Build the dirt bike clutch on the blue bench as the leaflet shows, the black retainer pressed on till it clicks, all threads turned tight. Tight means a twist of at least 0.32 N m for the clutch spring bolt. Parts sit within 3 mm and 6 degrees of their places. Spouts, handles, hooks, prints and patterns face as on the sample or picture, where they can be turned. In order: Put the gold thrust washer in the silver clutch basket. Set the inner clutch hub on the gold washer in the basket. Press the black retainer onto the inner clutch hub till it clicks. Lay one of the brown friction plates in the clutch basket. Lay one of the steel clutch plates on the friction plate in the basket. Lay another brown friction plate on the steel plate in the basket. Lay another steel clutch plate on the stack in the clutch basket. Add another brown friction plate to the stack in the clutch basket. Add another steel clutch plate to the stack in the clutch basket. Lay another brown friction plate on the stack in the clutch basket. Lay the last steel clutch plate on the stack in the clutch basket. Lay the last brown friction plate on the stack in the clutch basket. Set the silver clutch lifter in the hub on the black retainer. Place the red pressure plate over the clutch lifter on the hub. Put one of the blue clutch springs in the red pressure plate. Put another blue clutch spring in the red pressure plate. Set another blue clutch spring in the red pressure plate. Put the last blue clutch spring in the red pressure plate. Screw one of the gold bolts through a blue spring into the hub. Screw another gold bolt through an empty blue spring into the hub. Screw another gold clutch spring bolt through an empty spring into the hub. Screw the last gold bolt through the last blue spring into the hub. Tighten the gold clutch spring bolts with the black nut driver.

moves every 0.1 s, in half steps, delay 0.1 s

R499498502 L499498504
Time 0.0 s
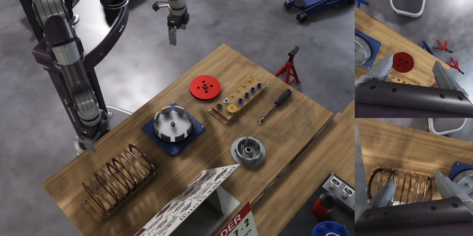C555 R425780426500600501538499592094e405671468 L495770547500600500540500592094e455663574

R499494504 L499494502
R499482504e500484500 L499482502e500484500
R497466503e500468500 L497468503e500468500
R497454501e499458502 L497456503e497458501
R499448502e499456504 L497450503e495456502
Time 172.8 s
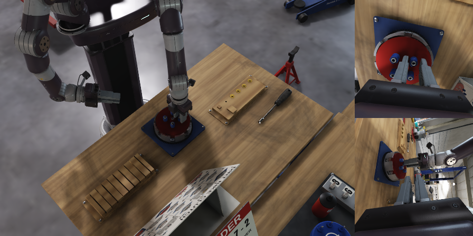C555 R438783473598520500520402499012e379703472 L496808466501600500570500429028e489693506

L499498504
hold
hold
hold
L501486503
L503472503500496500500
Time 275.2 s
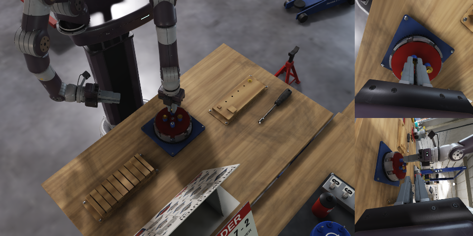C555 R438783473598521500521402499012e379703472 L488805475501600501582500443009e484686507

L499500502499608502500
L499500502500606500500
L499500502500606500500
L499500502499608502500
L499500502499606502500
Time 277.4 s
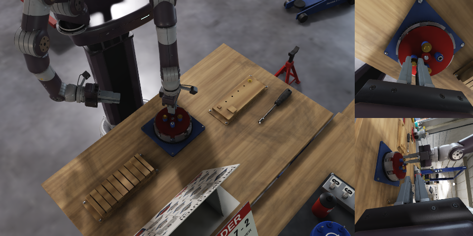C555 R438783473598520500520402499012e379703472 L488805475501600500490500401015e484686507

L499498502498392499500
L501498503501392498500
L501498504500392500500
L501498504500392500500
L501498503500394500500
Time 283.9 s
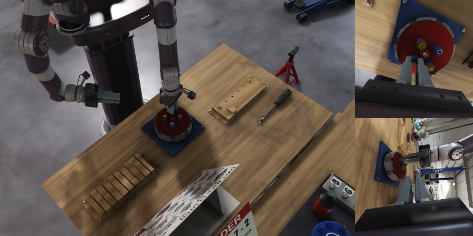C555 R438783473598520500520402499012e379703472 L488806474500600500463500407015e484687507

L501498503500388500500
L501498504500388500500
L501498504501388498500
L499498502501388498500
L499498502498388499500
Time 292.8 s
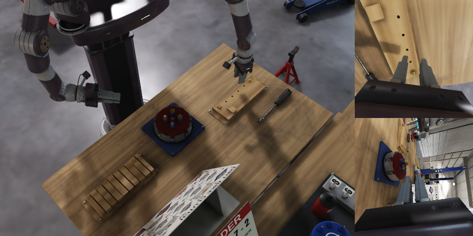C555 R438783473598521500521402499012e379703472 L566812521499600500446500584031e538695541

L552526533501408498500
L545524528501420498500
L533518522501436498500
L519508513501464498500
L505502504
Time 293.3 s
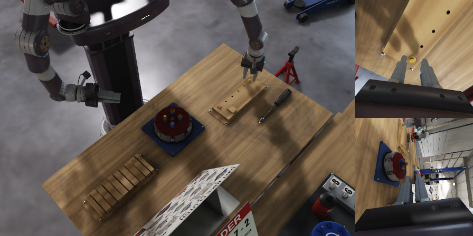C555 R438783473598521500521402499012e379703472 L577818529499600500404499527034e543703546

hold
hold
hold
hold
L497498501
hold
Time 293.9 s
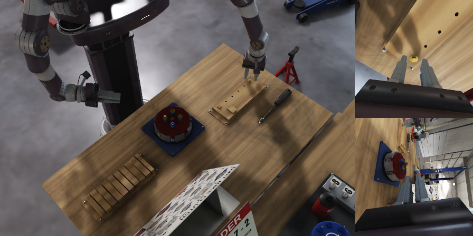C555 R438783473598521500521402499012e379703472 L578818529500600500403500526034e543703546

hold
L497514501500500500488
L497528503500500500483
L499524502
L499510502498500499483
hold
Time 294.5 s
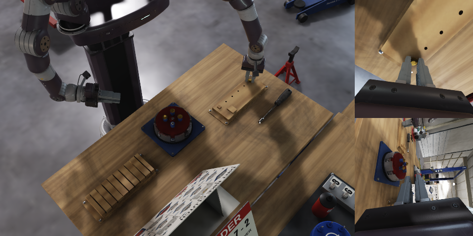C555 R438783473598521500521402499012e379703472 L577823529500600500403500526009e543707546

L499500502500500500500
hold
L499498502
L499484502
L496468499
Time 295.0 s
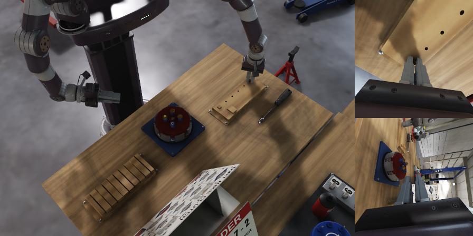C555 R438783473598521500521402499012e379703472 L577823529500600500403500526009e543706546

L481452487
L460444474500502500500
L437444455500504500500
L417446440
L411448433501504503500
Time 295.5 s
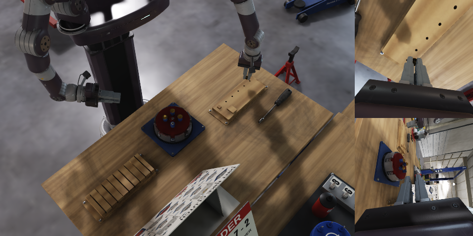C555 R438783474598521500521402499012e379703472 L568810521501600499404501527009e536691539

L411450433499506502500
L408452435
L408452435499504502500
L407458432501504503500
L407466432499504502500
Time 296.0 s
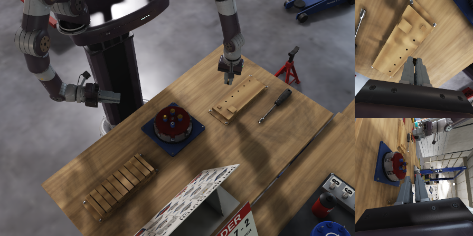C555 R438783473598521500521402499012e379703472 L544797502501600500405501531009e519678527

L406478430499504502500
L402488428499506502500
L403494426
L402498428499504502500
L404498429499504502500
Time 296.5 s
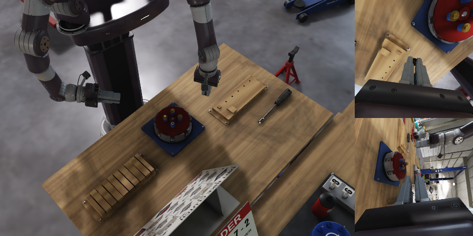C555 R438783473598521500521402499012e379703472 L518793483500600500406500534009e502677515

L404500429497506501500
L404506429
L408514430499504502500
L425532442499504502500
L444546460
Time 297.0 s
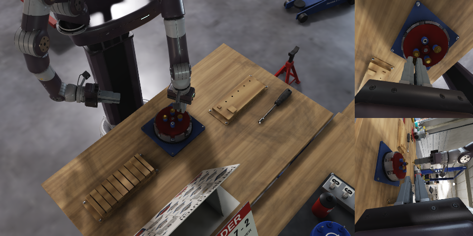C555 R438783473598521500521402499012e379703472 L493795463500600501408500538009e486686506

L471534479
hold
L499500504498500499500
hold
hold
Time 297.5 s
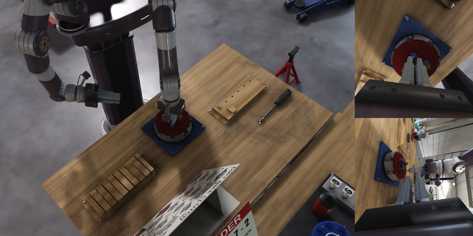C555 R438783473598521500521402499012e379703472 L488801459500600500408500539009e483690504

hold
hold
L504498501
hold
hold
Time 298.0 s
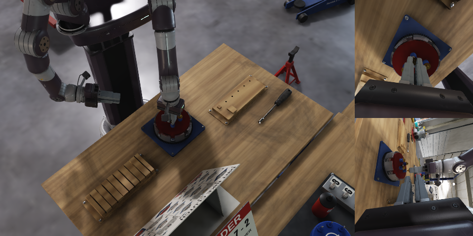C555 R438783473598520500520402499012e379703472 L488801459500600500408500539009e484691504

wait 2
L501500504
hold
L501502503
L501502503
L501502503
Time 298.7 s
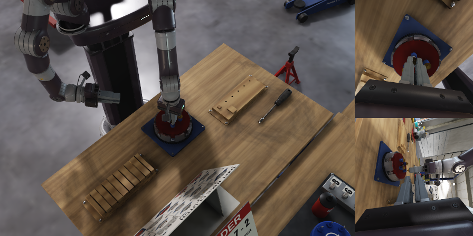C555 R438783473598520500520402499012e379703472 L488802459500600500408500539009e484691504

L501500503
hold
L501500504
L499500504
L499500502
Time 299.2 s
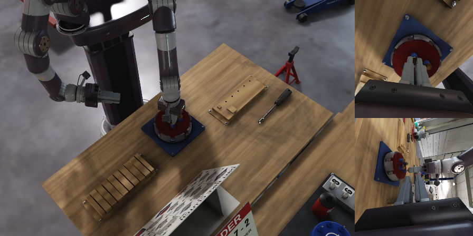C555 R438783473598520500520402499012e379703472 L488802459500600500408500539009e484692504

hold
L501500503
L501504503
L501508503
L501508503
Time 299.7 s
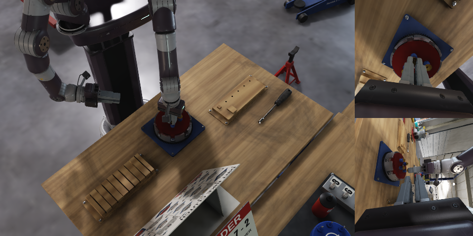C555 R438783473598520500520402499012e379703472 L488804459500600500408500539009e484693504

L501508503
hold
L501498503
hold
hold
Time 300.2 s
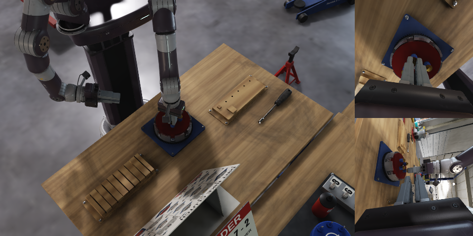C555 R438784473598520500520402499012e379703472 L488804459500600500408500539009e484693504

hold
hold
hold
L501498503500546500500
L501498503500590500500
L501498503500604500500
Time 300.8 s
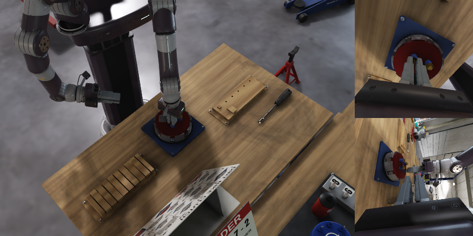C555 R438783473598520500520402499012e379703472 L488804459500600500425500567009e484693504

L502498501500606500500
L502498501502608501500
L502498501502608501500
L503498499499606502500
L503498499499608502500
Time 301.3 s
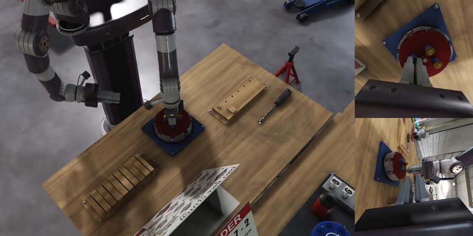C555 R438783473598520500520402499012e379703472 L488804459500600501516500599009e484693504

L503498499500608500500
L501498498500606500500
L501498498499606502500
L501498498499608502500
L501498498497608501500
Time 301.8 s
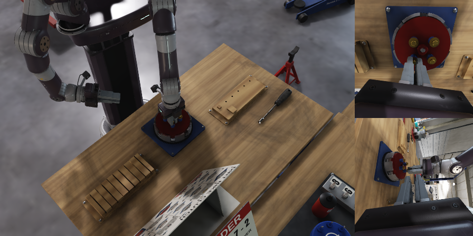C555 R438783473598521500521402499012e379703472 L488804459500600501592500539009e484694503

L499498497497608501500
L499498497498608499500
L499498497500606500500
L499498497499608502500
L498498499497608501500
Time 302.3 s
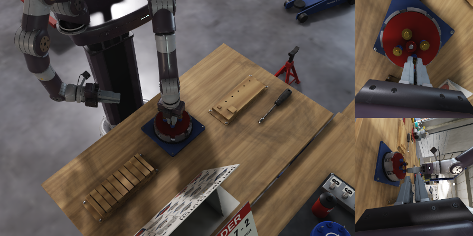C555 R438783473598521500521402499012e379703472 L488804459500600501582500443009e483694503

L498498499497608501500
L498498499499608502500
L497498501499608502500
L497498501499606502500
L497498501499608502500
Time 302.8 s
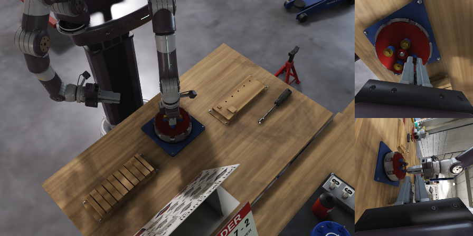C555 R438783473598521500521402499012e379703472 L488804459500600501486501401009e483693504

L499498502499608502500
L499498504499608502500
L499498504499600502510
L499498504499562502506
L499498502500522500500
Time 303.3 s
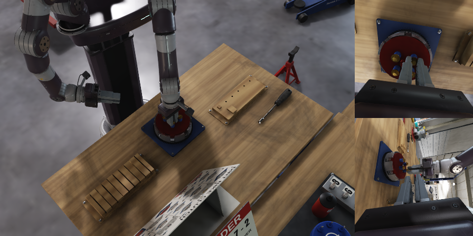C555 R438783473598520500520402499012e379703472 L488804459500600500421500439015e483693504

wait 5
L501498504
hold
L501498504
hold
hold
L501498503500456500500
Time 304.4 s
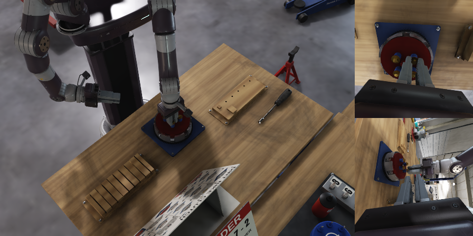C555 R438783473598520500520402499012e379703472 L488804459500600500420500440015e483693504

L501498503498410499500
L501498503498394499500
L499498502500392500500
L501498503500394500500
L501498503500394500500
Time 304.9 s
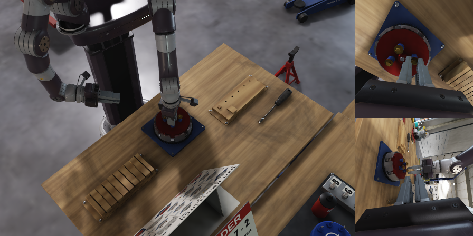C555 R438783473598520500520402499012e379703472 L488804459500600500490500400015e483693504

L501498503500392500500
L501498503501392498500
L501498503501392498500
L499498502498392499500
L499498502498392499500
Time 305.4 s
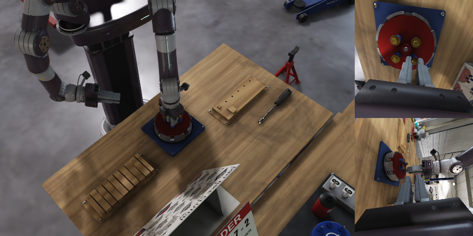C555 R438783473598520500520402499012e379703472 L488804459500600500579500439015e483693504

L501498503500394500500
L501498503500394500500
L501498503500392500500
L501498504500392500500
L501498504500394500500
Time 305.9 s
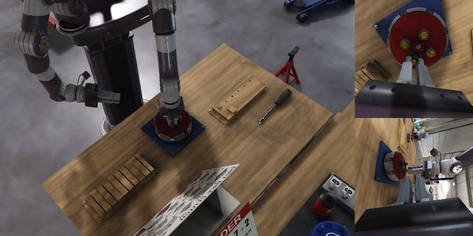C555 R438783473598520500520402499012e379703472 L488804459500600500594500534015e484693504

L499498502498394499500
L499498502498392499500
L501498503500392500500
L501498503500392500500
L501498503500394500500
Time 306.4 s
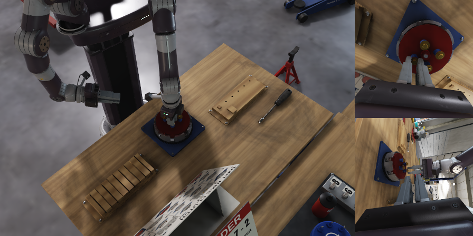C555 R438783473598520500520402499012e379703472 L488804459500600500522500598015e484693504

L499498502500392500500
L499498502501394498500
L501498504499394497500
L501498504498394499500
L501498503500398500500
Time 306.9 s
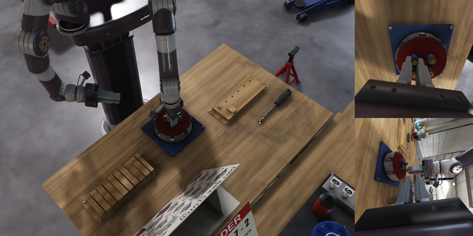C555 R438783473598520500520402499012e379703472 L488804459500600500429500571015e484693504

L501498503500438500500
L499498502500478500500
hold
L501498503498500499485
hold
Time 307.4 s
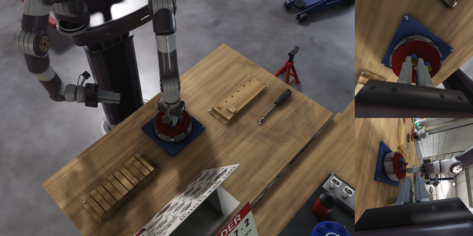C555 R438783473598520500520402499012e379703472 L488804459500600500408500539014e484693504

hold
hold
L501498503500508500500
L501498503500546500500
L501498503500586500500
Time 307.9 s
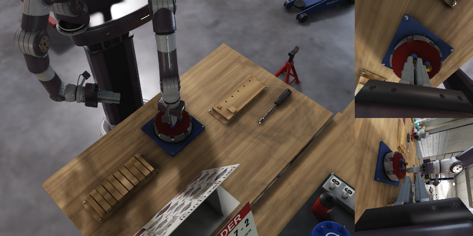C555 R438783473598520500520402499012e379703472 L488804459500600500411500545009e484693504

L499498502500604500500
L499498502500606500500
L501500503500606500500
L501502503499604502500
L501498503500472500500
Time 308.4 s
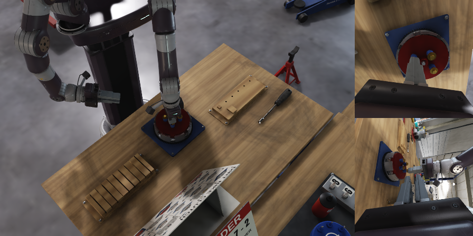C555 R438783473598520500520402499012e379703472 L488804459500600500486500599000e484693504

hold
hold
hold
hold
L499498502500500500516
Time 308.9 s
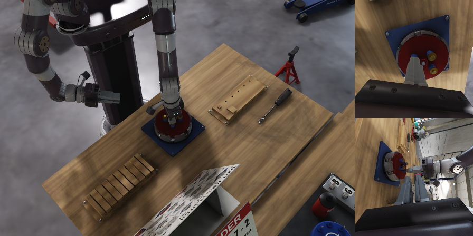C555 R438783473598520500520402499012e379703472 L488804459500600500464500593000e483693504

hold
hold
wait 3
L502500505
L502502505
L501506504
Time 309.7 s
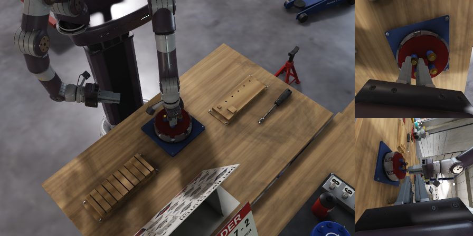C555 R438783473598520500520402499012e379703472 L488804459500600500464500593016e484693504

L501506503
L501504503
hold
hold
L499498504500500500484
hold
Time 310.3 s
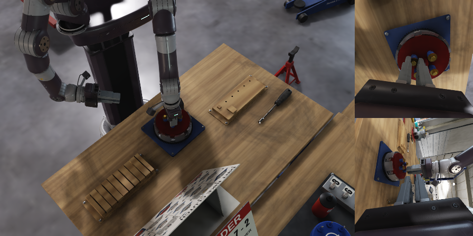C555 R438783473598520500520402499012e379703472 L488805459500600500464500593016e484694504

L501498503
hold
hold
hold
hold
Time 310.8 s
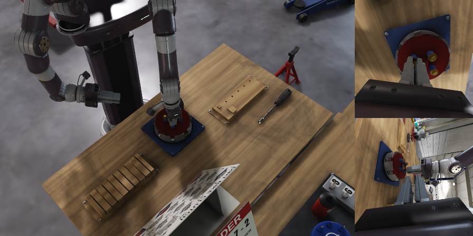C555 R438783473598520500520402499012e379703472 L488805459500600500464500593009e484694504

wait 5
L499498502499544502500
L499500504499590502500
L501500504499606502500
L501500504499606502500
L501500504500606500500
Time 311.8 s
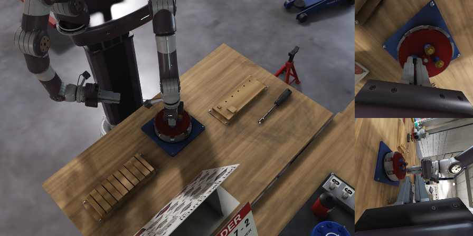C555 R438783473598520500520402499012e379703472 L488805459500600500526500597009e484694504

L501500504500606500500
L501500504500608500500
L501500504502610501500
L501500504502608501500
L501500504500608500500
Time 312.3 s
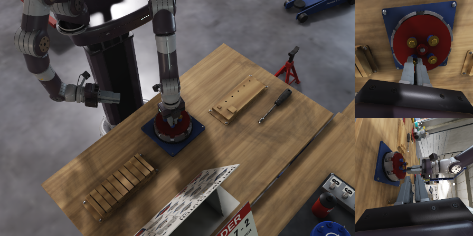C555 R438783473598520500520402499012e379703472 L488805459500600500595500530009e484694504

L501500504500608500500
L501500504502608501500
L501500504502608501500
L501500504500608500500
L501500504499608502500
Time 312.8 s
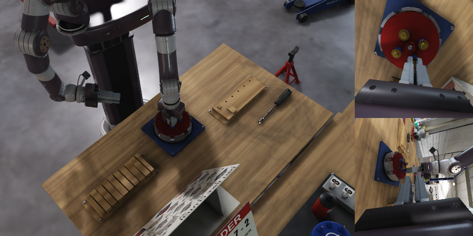C555 R438783473598520500520402499012e379703472 L488805459500600500576500435009e483694504

L501500504502606501500
L501500504500608500500
L501500504500608500500
L501500503500608500500
L501500503502608501500
